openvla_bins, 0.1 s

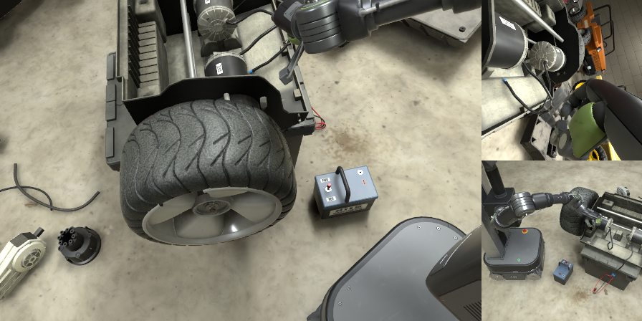R 115 -258 774, 38 8 92, -59 -75 30, 2, tips 18 36 98, 22 59 96, 7 50 65, -12 47 59, -26 44 54. Camera 1119, -10 -47 -88

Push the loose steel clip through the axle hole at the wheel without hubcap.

127 133 119 137 128 116 0 128 128 128 128 128 128 128 128 128 128 128 128 128 128 128
